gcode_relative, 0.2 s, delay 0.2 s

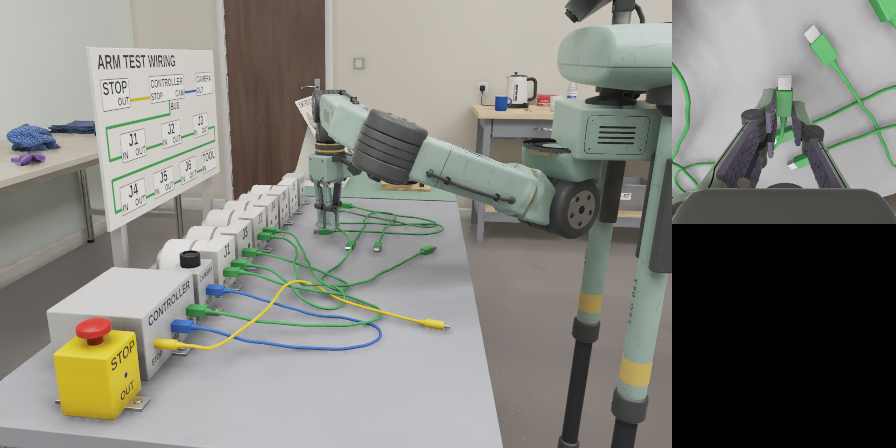R 659 -149 52, -1 0 -100, -54 -84 0, 15. Base. Camera 462 1048 398, 15 -95 -28, -99 -15 0

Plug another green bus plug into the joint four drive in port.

G91 G1 X30.2 Y-2.7 Z0.0 A0.1 B0.0 C10.8 S0.1
